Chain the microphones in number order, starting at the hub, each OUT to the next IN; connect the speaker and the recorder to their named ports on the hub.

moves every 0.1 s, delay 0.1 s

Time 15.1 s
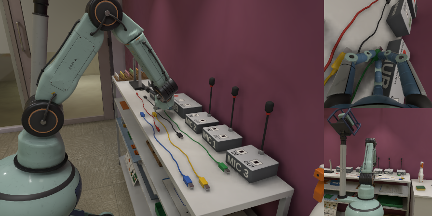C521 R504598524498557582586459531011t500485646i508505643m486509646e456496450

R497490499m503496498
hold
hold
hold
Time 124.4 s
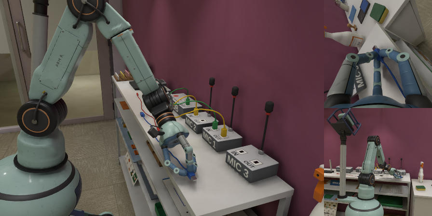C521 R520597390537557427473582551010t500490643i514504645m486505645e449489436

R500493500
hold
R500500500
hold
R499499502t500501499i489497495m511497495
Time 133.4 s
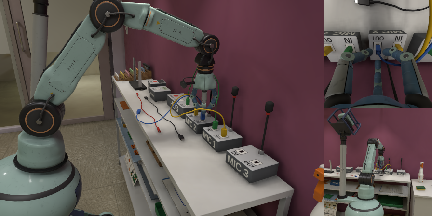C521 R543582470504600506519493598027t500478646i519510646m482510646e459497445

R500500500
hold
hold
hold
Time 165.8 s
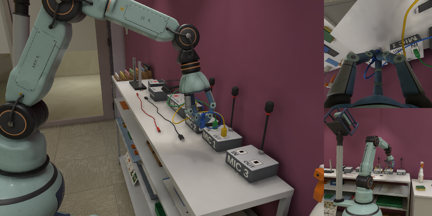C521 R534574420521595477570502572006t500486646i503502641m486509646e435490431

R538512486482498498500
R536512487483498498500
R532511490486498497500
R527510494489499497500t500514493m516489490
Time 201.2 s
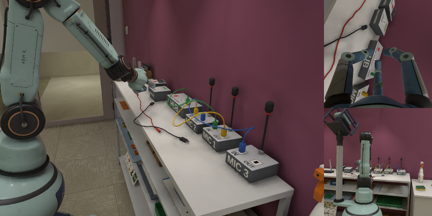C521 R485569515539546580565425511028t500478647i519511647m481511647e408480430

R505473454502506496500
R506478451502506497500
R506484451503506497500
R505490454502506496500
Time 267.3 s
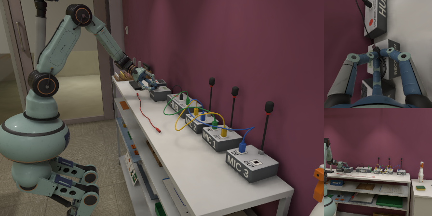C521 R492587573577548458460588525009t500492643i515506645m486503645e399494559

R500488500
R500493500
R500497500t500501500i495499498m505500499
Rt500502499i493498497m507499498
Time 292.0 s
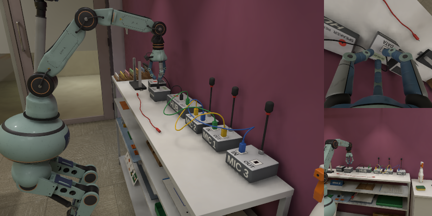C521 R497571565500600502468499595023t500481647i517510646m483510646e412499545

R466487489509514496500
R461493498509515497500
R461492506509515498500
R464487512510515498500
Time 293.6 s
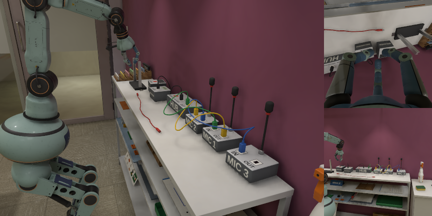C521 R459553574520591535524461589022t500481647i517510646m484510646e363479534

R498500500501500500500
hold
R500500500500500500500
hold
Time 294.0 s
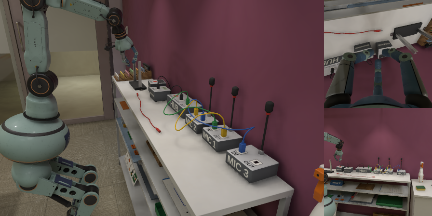C521 R457553574520591536525459588022t500481647i517510646m484510646e362479534

hold
hold
Rt500497501i503501501m497501501
Rt500482505i516509505m484509505
Rt500462505i535520505m465520505
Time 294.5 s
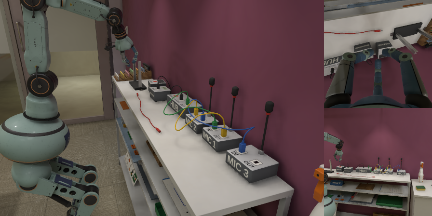C521 R457553574520591536525460588026t500479647i518510647m482510647e362479534

Rt500451500i546527500m454527500
Rt500457495i539523495m460523495
Rt500473494m476514494
hold
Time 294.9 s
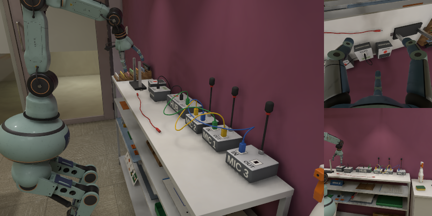C521 R457553574520591536525460588133t500425649i565537649m435538649e362479534

Rt500496499
hold
hold
hold
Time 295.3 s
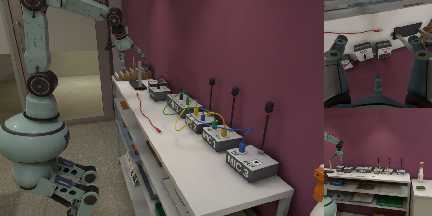C521 R457553574520591536525460588142t500418647i570541647m429541647e362479534

R502504504501503502500t500513500i490494500m510494500
R503508507502505504500t500512500
R504509509503506505500t500511500i490494500m509495500
R505509509503506505500t500507499i491495499m509495499
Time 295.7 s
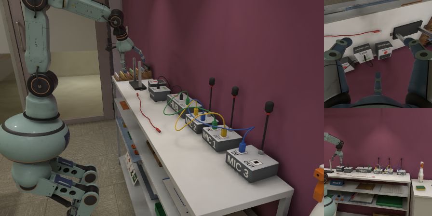C521 R458556576518591537531459586125t500429647i561535647m438536647e364479534

R505510509503507506500t500506500i490494500m509495500
R505511510503507506500t500505500i490494500m510494500
R505511510503507506500t500506500i489494500m510494500
R505511510504507506500t500507500i490494500m510494500
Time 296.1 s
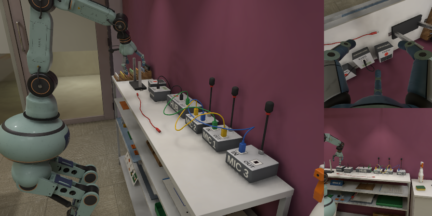C521 R460560581514591539544459580104t500437647i550529647m449529647e370479536

R505510509503507506500t500508500i490494500m510494500
R504511509503507506500t500508500i490494495m510494497
R504511509503507506500t500508499i490494491m510494493
R504512508503507506500t500509500i488493487m510494490
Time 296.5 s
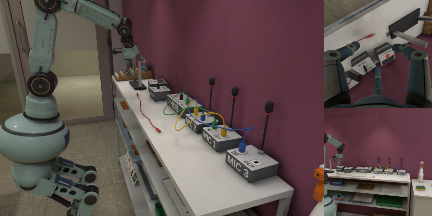C521 R462565585510590542556460573077t500446647i537521644m462522645e376481537

R505512508503507506500t500510499i490494491m511494489
R504513508502506507500t500512493i490494494m510494492
R504513507502506507500t500512489i491495498m509495496
R503514506502507506500t500512488i495497499m508495499
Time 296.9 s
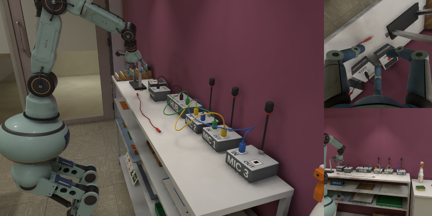C521 R464570588505589545566463565048t500460642i524514633m475514633e382482539

R503514505502507506500t500511493i495498500m505497500
R503514504502507507500t500508496i496498500m505497500
R503515503502507507500t500506499
R502515501502507506500t500505500
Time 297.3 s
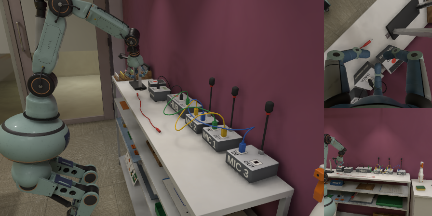C521 R465576591501588547576469556030t500473633i518510633m482510633e388484541

R501515500502506505500t500504500
R501516498501504504500t500503499i499499499m502499499
R501517497501503504500t500506497i493496496m507496495
R500516497501503503500t500502499i498499499m503499498
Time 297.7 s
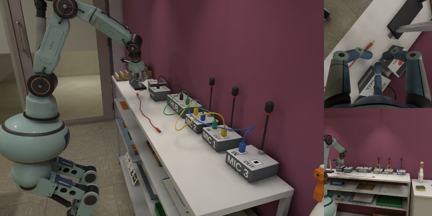C521 R466583590498587549583474549023t500478632i516509632m484509632e393486542

R500512498t500505498i494496497m506497497
R500510498t500500502i504502503m496502503
R500508498
R500506499
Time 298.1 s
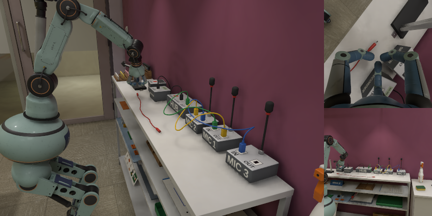C521 R466589589498587550584475548016t500482632i513508631m487508631e396488542

R500504499500500501500i502501501
hold
R500501500
hold
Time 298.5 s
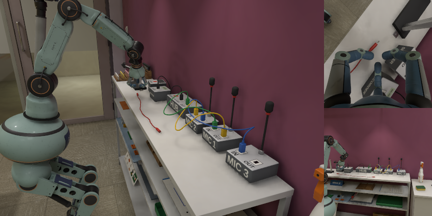C521 R466590589497587550584475547022t500481633i516509633m484509633e397488542

hold
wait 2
R499511503
R498521506500499499500
R498522507
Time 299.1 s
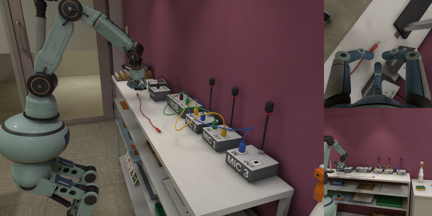C521 R465593590497587550584475548022t500481633i516509633m484509633e398489543

R498519506500499500500
R499517505
R500515504
R500513503
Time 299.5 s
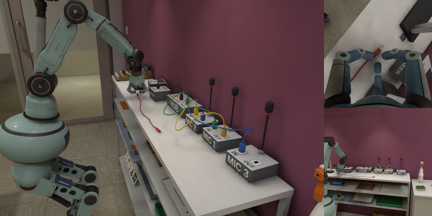C521 R465602593497587550584475549022t500481633i516509633m484509633e402492544

R499511503
R499507502
R500503501
hold
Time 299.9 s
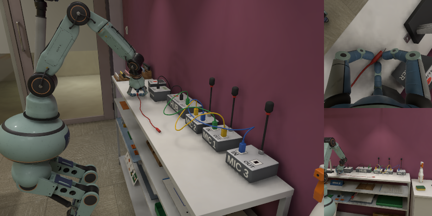C521 R465606594497587550584475549022t500481633i516509633m484509633e405493546

hold
R500502500
hold
R500502500
hold
R500502500
Rm499500501
Rt500505501i495497500m503498501
hold
Ri495497499m504497500
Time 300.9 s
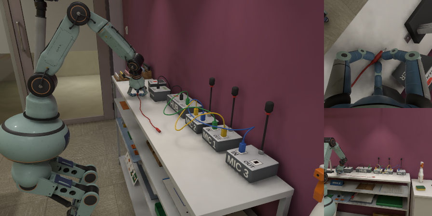C521 R465606593497587550584475549017t500484633i515508633m486509632e405493546

Rt500504500i495497499m504497500
Rt500500499m504497500
Rt500501498i497499498m502499498
Rt500502498i497499498m504497496
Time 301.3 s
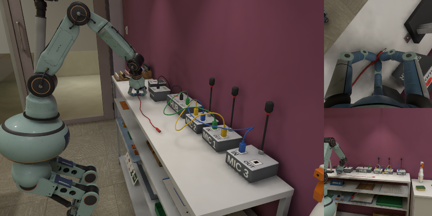C521 R465606593497587550584475549010t500486633i511506632m489507634e405494546

Rt500503498
Rt500504498
Ri499499501
R500502500m503496497
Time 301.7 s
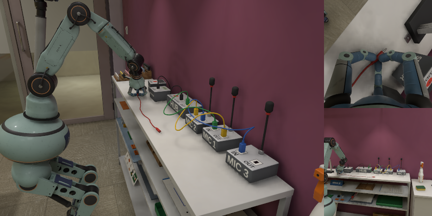C521 R465606593497587550584475549008t500487632i509505630m489507632e405494546

Ri500500502
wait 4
Rm503495496
hold
hold
R500498500
R500494500
R498489500i501500502m503495497
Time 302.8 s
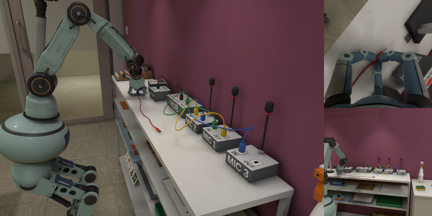C521 R465606593497587550584475549008t500487632i509505630m489507632e405493546

R496486499t500503498m502496497
R496486499
R496488499m503497497
R497494499
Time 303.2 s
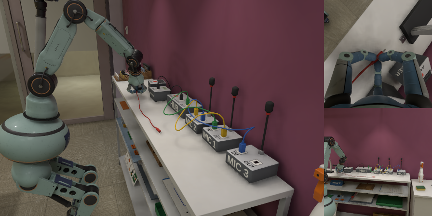C521 R464600593497587550584475549009t500487632i510505632m488506632e401491544

R499498499
hold
hold
R501495501499496494500
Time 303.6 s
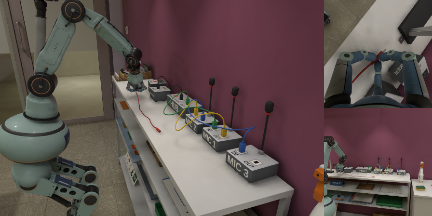C521 R463599593497587550584475549009t500487632i510505632m489507632e400490544

R501491502498493489500m504496497
R501489502497491487500
R502488501496490486500
R502488501496490485500
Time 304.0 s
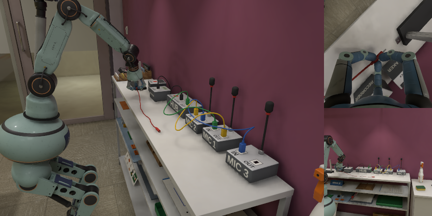C521 R464595593505588547573464558009t500487632i510505632m489507632e395488544

R501488502496491486500
R501488502495491486500
R502489502495490486500
R503488502495490486500
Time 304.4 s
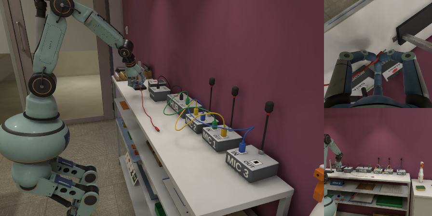C521 R465590594518589542555455571009t500487632i510505632m489507632e388485542

R503488502494490487500
R502489502493491487500
R503489503493491487500
R504490503492490487500
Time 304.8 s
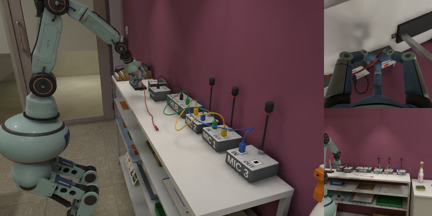C521 R466585595530588537534453582009t500487632i510505632m489506632e382483541

R504490503492490487500
R504490504492491488500
R505490504491491488500
R506491505490491488500
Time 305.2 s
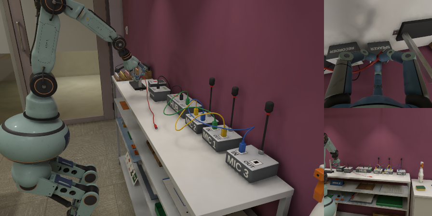C521 R469580596541585532513460591009t500487632i510505632m489506632e379482540

R507492505490491488500
R507493505490491488500
R508494505490491489500
R508496506489491489500
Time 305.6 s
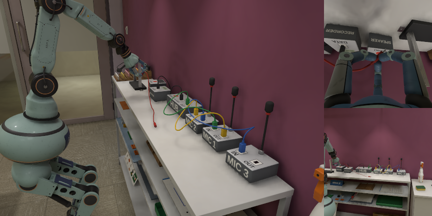C521 R472577598552581525494474596009t500487632i510505632m489506632e378481540

R509497507489492489500
R510497507488492489500
R510498507488492489500
R510499506487492490500
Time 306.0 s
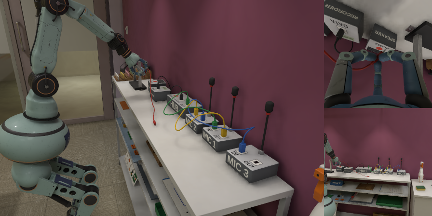C521 R476575601562576519479493598009t500487632i510505632m489506632e380482542

R509499506487492490500
R510500506487493490500
R510500506487493491500
R510500506486493491500
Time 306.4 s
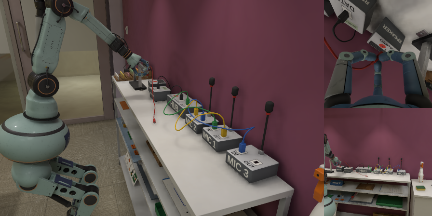C521 R481575603571570512469515594009t500487632i510505632m489506632e383484545

R510500507486493491500
R512501507488495493500
R514502508491497494500
R515503507495498497500
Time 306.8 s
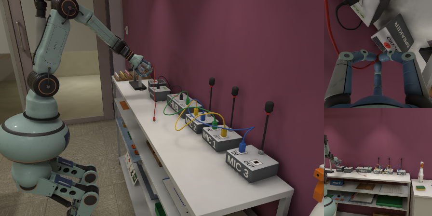C521 R486575606577563506464537586009t500487632i510505632m489506632e387486550

R514503505
R509502502
R504501501
hold
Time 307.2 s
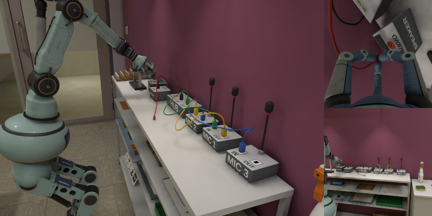C521 R491576608578562505464540584009t500487632i510505632m489506632e391488554

hold
R500500500
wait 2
R501506502500500499500
R501512504500500498500
R501511504
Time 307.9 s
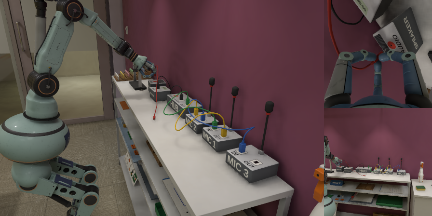C521 R491577608579561505464540584009t500487632i510505632m489506632e392489555

R500507502
hold
R500501500
hold
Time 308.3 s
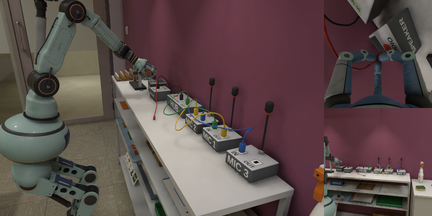C521 R492580609580560505464540584009t500487632i510505632m489506632e394490557

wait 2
R499501500
R499502500
R500502500
R500502500
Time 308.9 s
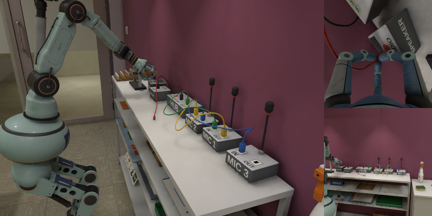C521 R491581609580560505464540584009t500487632i510505632m489506632e394490557

R500502500
R500502500
R500502500
R500502500
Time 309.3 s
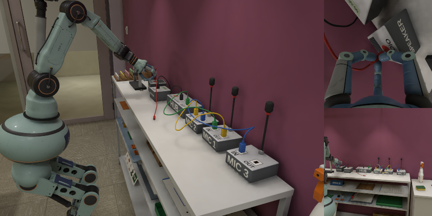C521 R492582609580560505464540584009t500487632i510505632m489506632e394491557

R500502500
hold
hold
hold
R500500500500500504500t500505497i497500499m506494495
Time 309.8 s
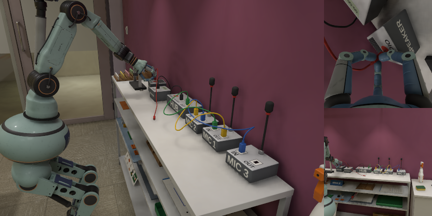C521 R492582609580560505464540584009t500487632i510505632m488506632e394491557

R500500500499500508500t500507495i494497496m509492492
R500499500499500511500t500506496i494497495m508494494
R500499500499500514500t500507496i495497496m509493493
R501499500499500515500t500508495m509492492
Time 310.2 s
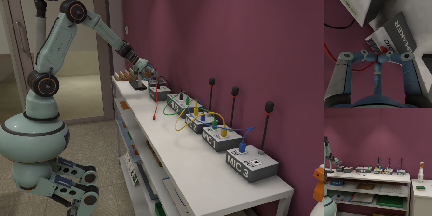C521 R491582609573569504460537584006t500487632i506504629m489506632e394491557

R500499500499500515500i499499500
R499500500499500513500
R499501500500500512500i500500501
R500502500500500511500
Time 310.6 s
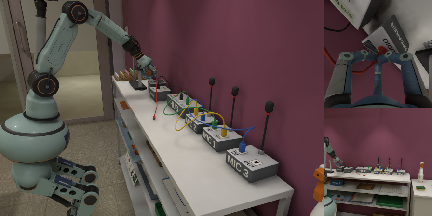C521 R491582609557582503454529584005t500487632i505503628m489506632e397492557

R500503500499500510500i500500501m510491491
Rt499509494i499499500m511490490
R499504500500500502500t499510492i497498498m512489488
Rt499511492i496497497m513489488
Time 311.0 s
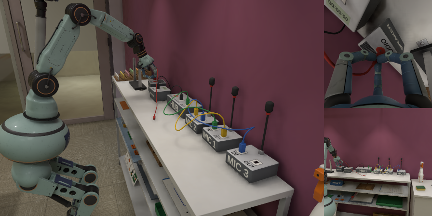C521 R491583609545589503450523584005t500487632i506503629m489506632e399493558

R500503500m513489487
Rm513489488
Rt499511492i496498498
hold
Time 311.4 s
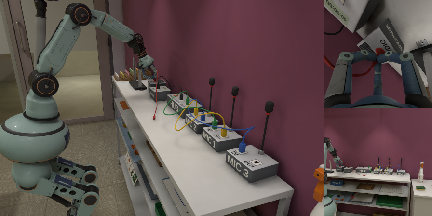C521 R490584609545589503450522584005t500487632i506502629m489506632e400494558

Rt499510493i499500500m511490490
Rt499511492i497499499m512489488
Rt499511491m513488487
Rt499509493i499500500m511489489
